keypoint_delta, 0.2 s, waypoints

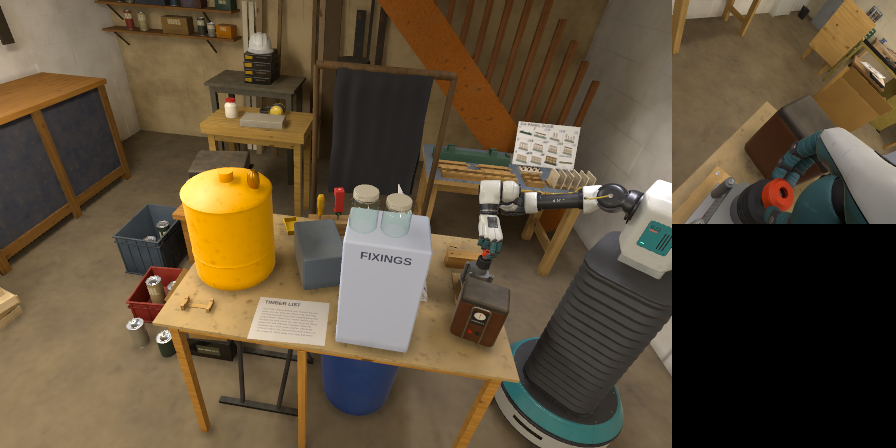R 590 821 1035, 0 100 -2, -2 -2 -100, 24, tips 15 27 124, 24 66 125, 6 67 125, -10 43 56, -22 42 51. Base. Camera 1038, 3 57 82, 100 -5 0

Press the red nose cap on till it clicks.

R500504500497500485503500515t501513497i499494498m500494498r500500500l501499500 B500500500
